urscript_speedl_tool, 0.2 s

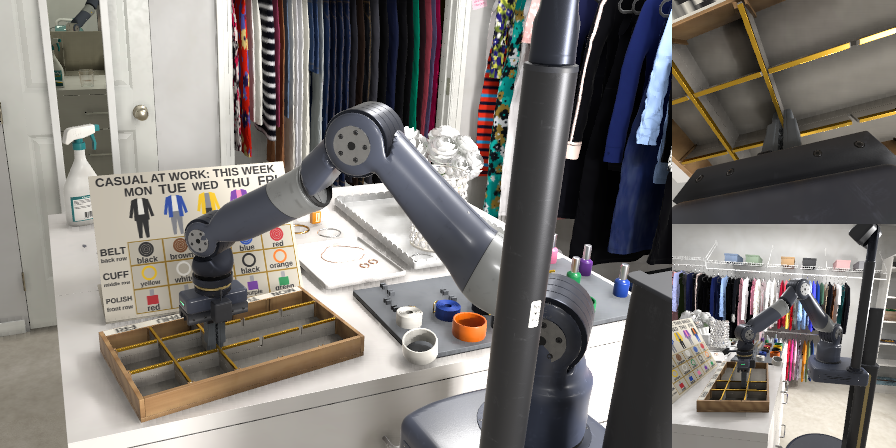R -199 653 1109, 0 100 -1, 85 0 53, 3. Base. Camera 1592, 1 34 94, 100 -3 0

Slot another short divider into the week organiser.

speedl(in_tool([0.000, 0.000, 0.000, 0.00, 0.00, 0.00]), a=5)
rq_move(254)
set_base([0.000, 0.000, 0.00])
